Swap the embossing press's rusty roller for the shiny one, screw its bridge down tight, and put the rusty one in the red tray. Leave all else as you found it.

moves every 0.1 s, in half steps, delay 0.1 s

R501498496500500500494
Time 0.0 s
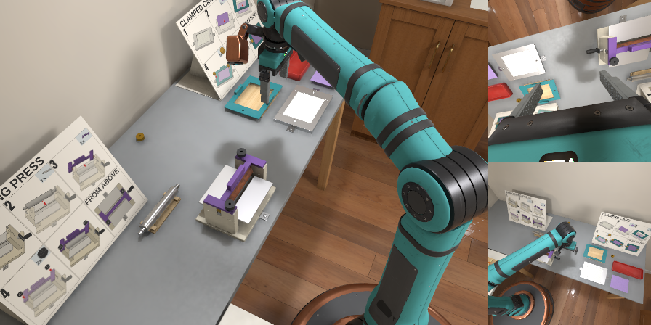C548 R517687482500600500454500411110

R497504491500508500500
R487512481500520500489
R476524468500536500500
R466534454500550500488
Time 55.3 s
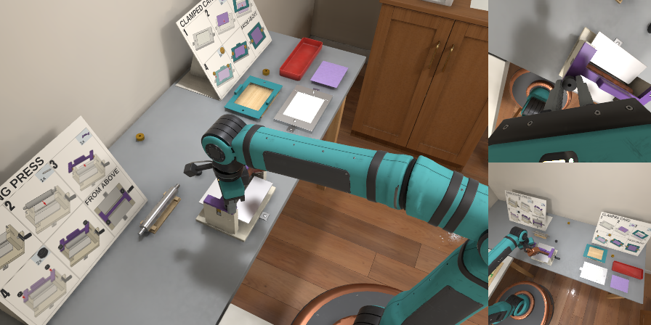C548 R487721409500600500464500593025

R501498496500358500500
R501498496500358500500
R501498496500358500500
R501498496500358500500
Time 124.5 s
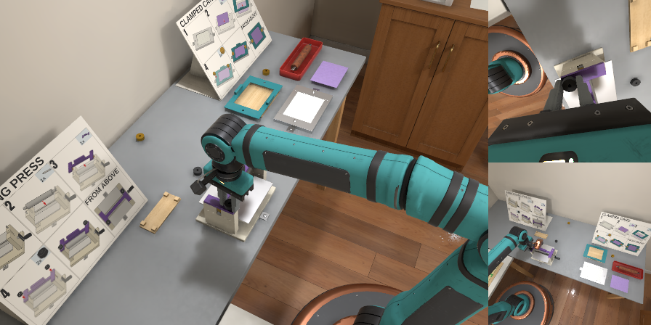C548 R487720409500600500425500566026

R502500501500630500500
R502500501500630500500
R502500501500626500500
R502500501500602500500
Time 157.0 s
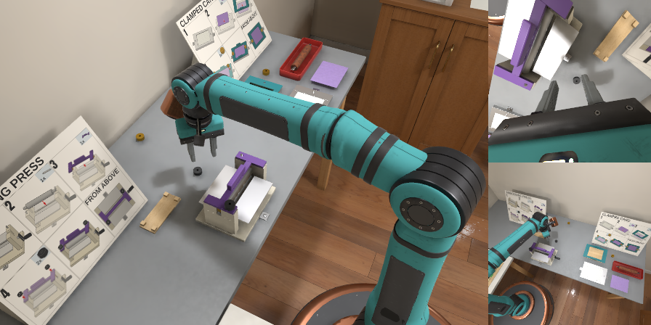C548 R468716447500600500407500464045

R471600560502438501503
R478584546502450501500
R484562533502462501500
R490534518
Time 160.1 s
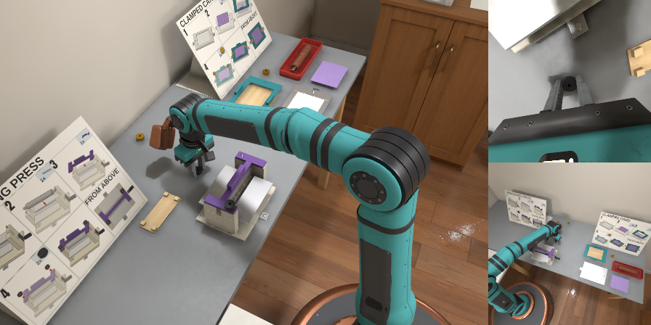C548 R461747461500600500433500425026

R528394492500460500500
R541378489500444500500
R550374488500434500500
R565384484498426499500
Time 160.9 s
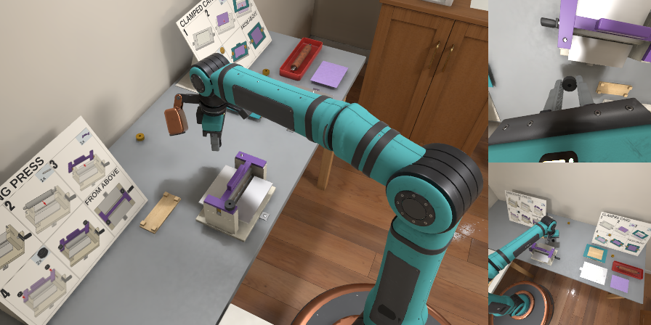C548 R480715457499600500495500400026

R590502477501450498500
R559520484501468498500
R532530491
R511526497
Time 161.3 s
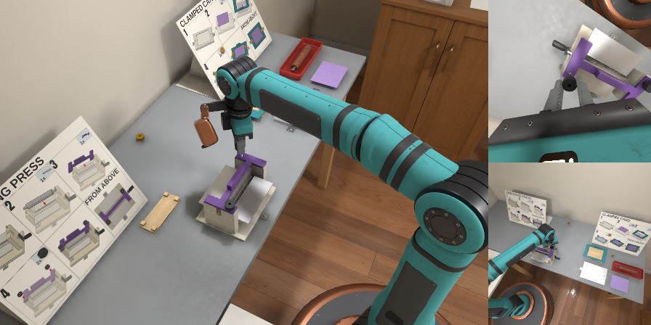C548 R494716454499600500522500403026

R504514499500498500500
R502502499
hold
hold
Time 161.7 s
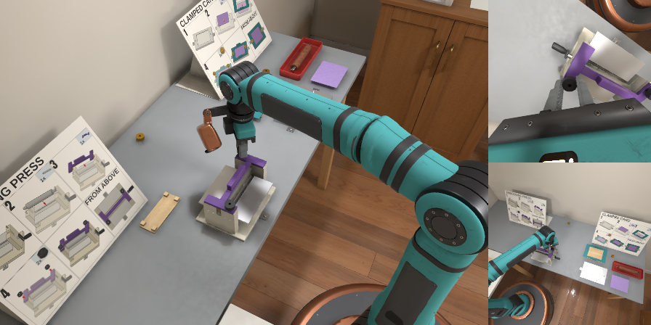C548 R495719454500600500524500403026

hold
R501502498
R501504498
R501508498
R501508496
R501506496
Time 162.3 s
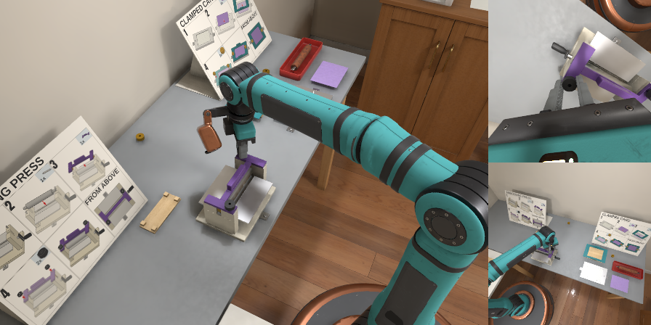C548 R495719454500600500524500403026

R501502498500508500500
R501500498500544500500
R501500498500584500500
R501500498500616500500
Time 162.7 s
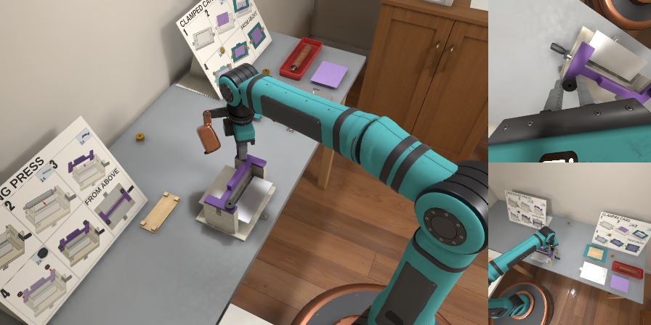C548 R494720454500600500517500401026

R501500498500628500500
R501500498500634500500
R501500498500634500500
R501500498500636500500
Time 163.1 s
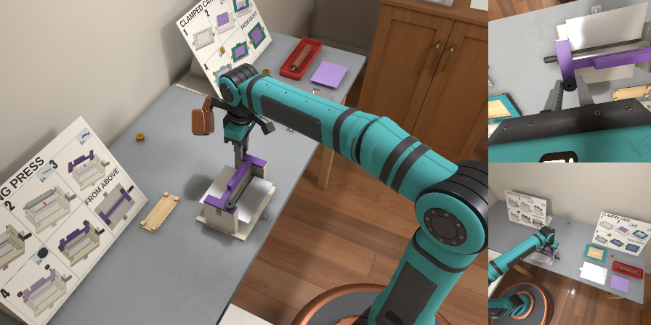C548 R494720454500600500459500409026

R501500498500634500500
R501500498500634500500
R501500498500634500500
R501500498500636500500
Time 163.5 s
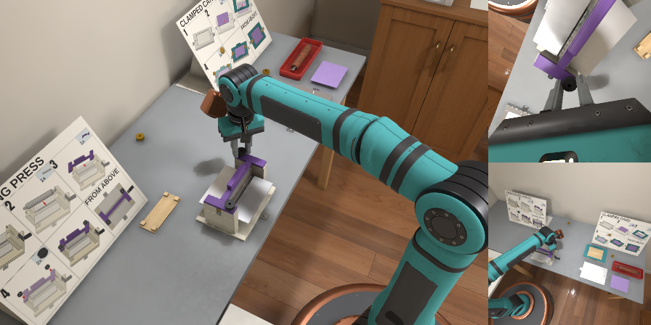C548 R494720453500600500404500474026

R501500498500636500500
R502500499499636502500
R502500499499634502500
R502500499499634502500
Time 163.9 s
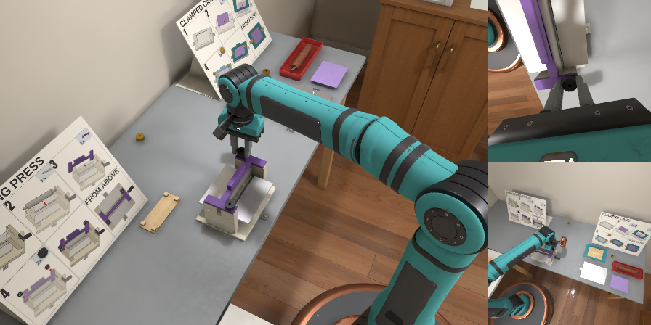C548 R494720453500600500413500550026

R502500499500634500500
R502500499500636500500
R502500499500636500500
R502500499500636500500
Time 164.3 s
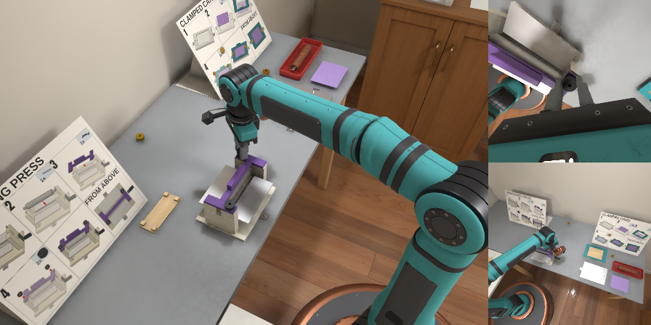C548 R494720454500600500473500596026

R502500499500630500500
R502500499500604500500
R502500499500574500500
R502496499500540500500
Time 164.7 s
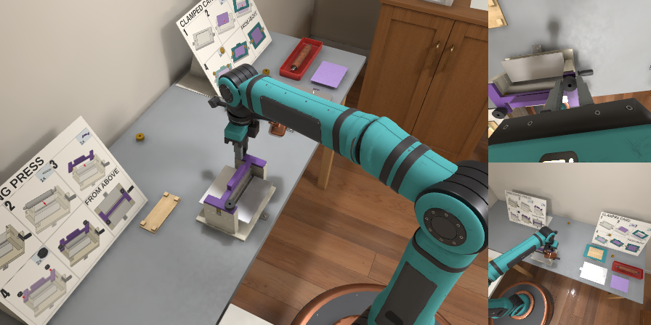C548 R494720454500600500545500589026

R502492499
R502492499500506500500
hold
R502492499500502500500
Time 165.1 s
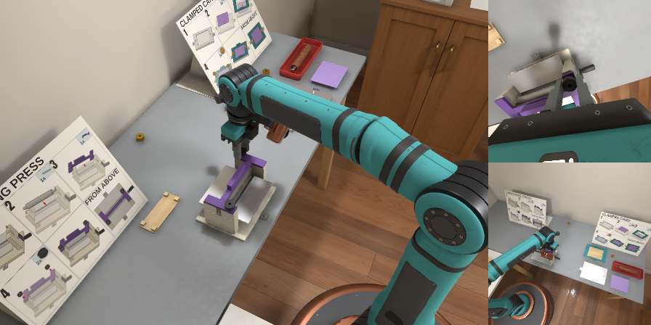C548 R494720454500600500559500580026

hold
hold
R502494499
R502498499500500500510
R502498499500500500508
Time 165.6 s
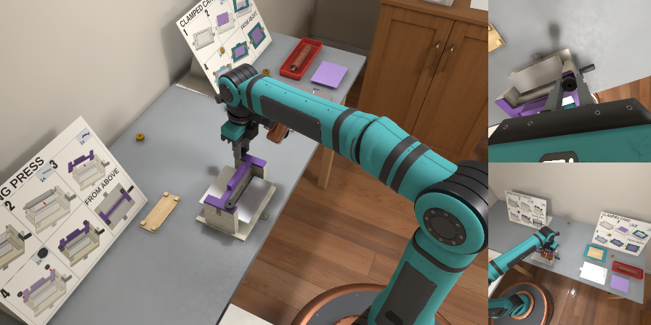C548 R494720454500600500560500580026

hold
hold
R501500498500492500500
R501498498500454500500
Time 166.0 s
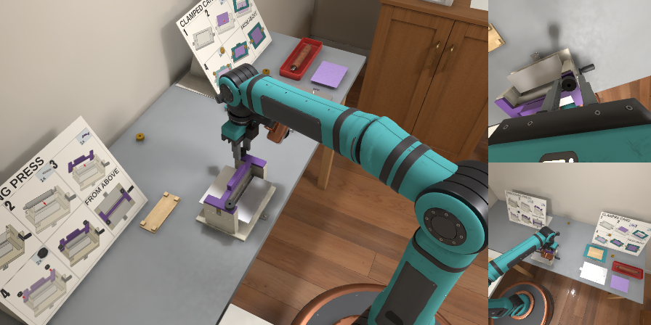C548 R495720454500600500560500580034

R501498498500410500500
R501498498500376500500
R501498498500362500500
R501498498502358501500
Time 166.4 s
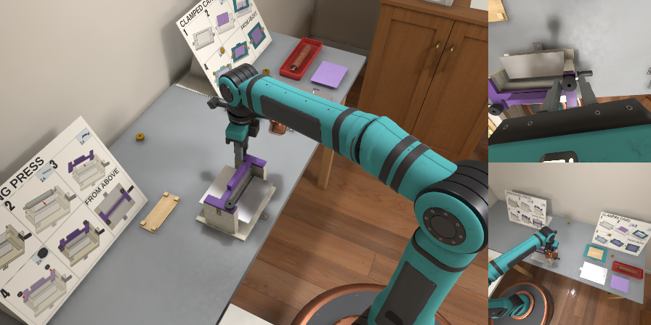C548 R495720454500600500533500595034

R501498496502358501500
R501498496502358501500
R501498498500358500500
R501496498500356500500
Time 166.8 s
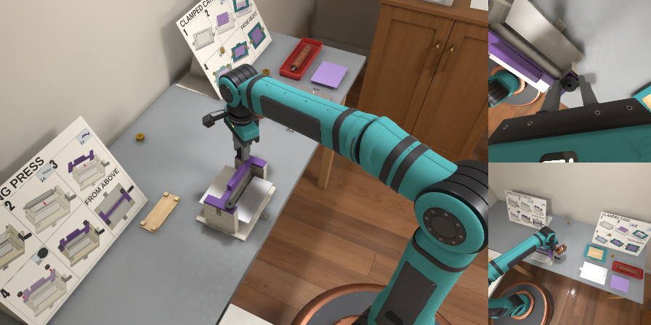C548 R494721453500600500444500583034

R502496499500356500500
R502498499501356502500
R502498499501358502500
R501498498499358502500
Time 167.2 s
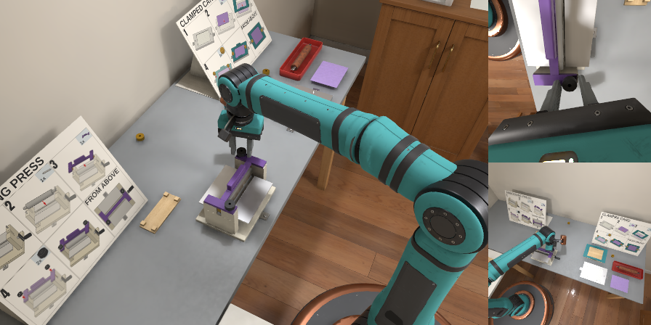C548 R494720454500600500401500514034

R501498498500358500500
R501498498500358500500
R501498498502358501500
R502496499500356500500
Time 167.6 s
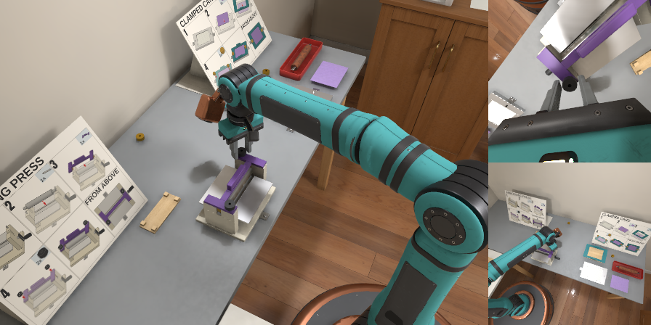C548 R494721454500600500423500436034

R502496499500356500500
R501498498500356500500
R501498498500358500500
R501498498500358500500
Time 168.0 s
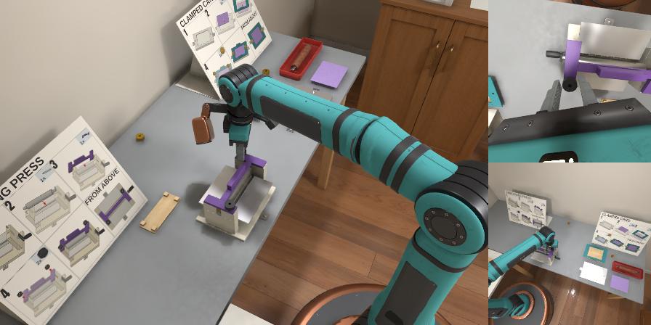C548 R495720454500600500496500400034

R501498498500358500500
R501498498500358500500
R501498498500358500500
R502496499500358500500
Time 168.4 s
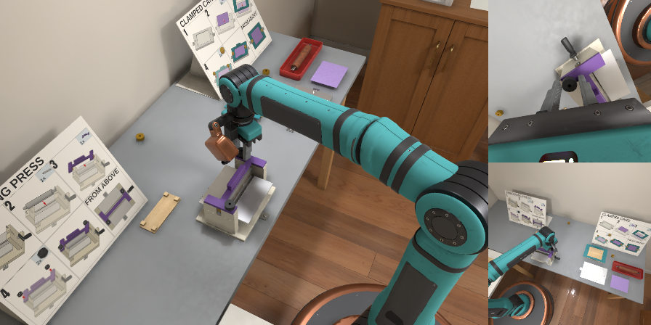C548 R494721453500600501564501423034

R502496499500356500500
R501498498501356498500
R501498498501364498500
R501498498501404498500
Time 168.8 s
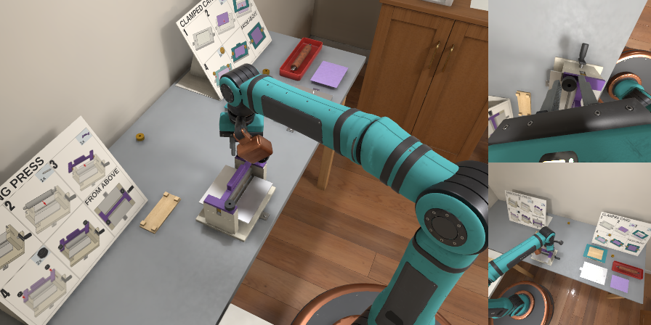C548 R495720454499600500600501506034

R501498498500448500500
hold
R501498498500496500466
hold
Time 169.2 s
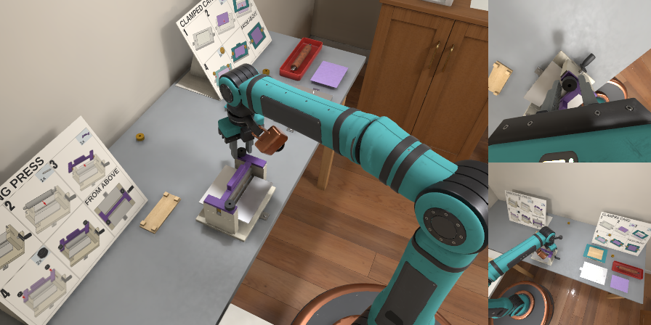C548 R494720453500600500588500547034

hold
hold
R502498499500508500500
R502498499500546500500
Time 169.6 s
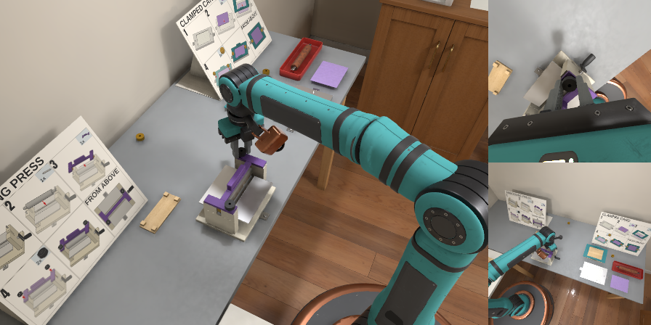C548 R494721454500600500588500547026

R502498499500588500500
R502498499500622500500
R501498498500634500500
R501498498500640500500
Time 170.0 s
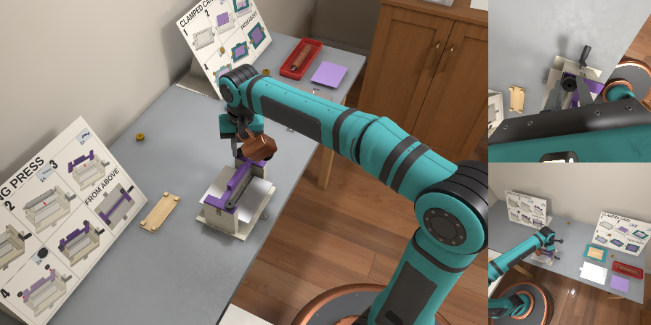C548 R494721454500600500600500509026

R501498498500640500500
R502498499500640500500
R502498499500640500500
R502498499500640500500
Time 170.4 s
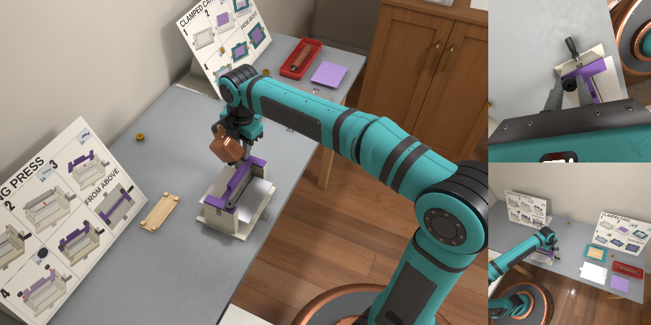C548 R494721454500600500567500426026

R502498499500640500500
R502498499500640500500
R502498499500640500500
R502498499499640502500
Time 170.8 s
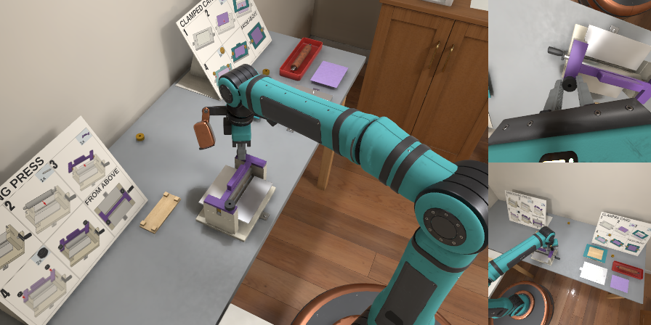C548 R494721454500600500492500400026

R502498499499640502500
R501498498499640502500
R501498498500640500500
R501498498500640500500
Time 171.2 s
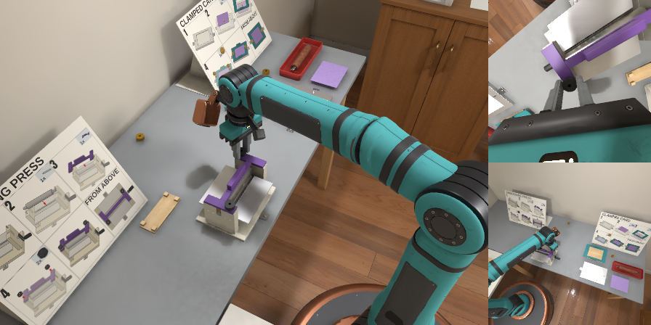C548 R494721454500600500422500438026

R502498499499640502500
R502498499499640502500
R502498499499640502500
R502498499500640500500
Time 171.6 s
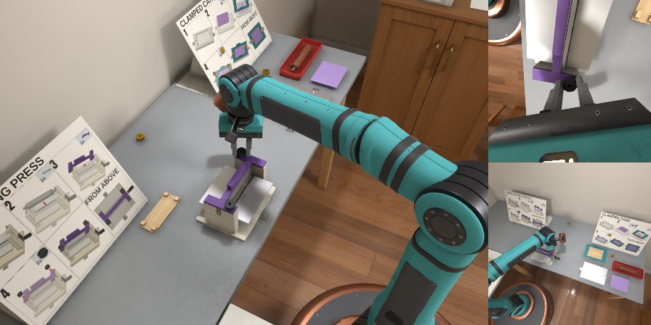C548 R494721454500600500401500514026

R501498498500640500500
R501498498500638500500
R501498498500638500500
R502498499500640500500
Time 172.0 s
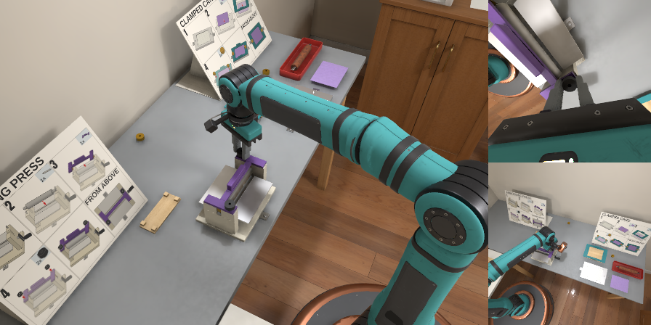C548 R494721454500600500442500582026

R502498499500640500500
R502498499500640500500
R502498499500634500500
R501498498500608500500
